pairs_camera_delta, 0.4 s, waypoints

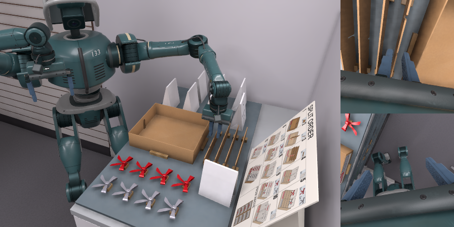R -402 -65 941, -1 83 55, -93 20 -32, 110. L 182 83 1121, -1 83 56, -92 -23 32, 20. Base. Camera 778, 1 -83 -55

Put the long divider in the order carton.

R: position x=+0 y=+0 z=+0 | L: position x=+1 y=+20 z=+16 rotation rx=-0.3 ry=-0.2 rz=-0.5 | base forward=+0 left=+0 turn_left=+0.0
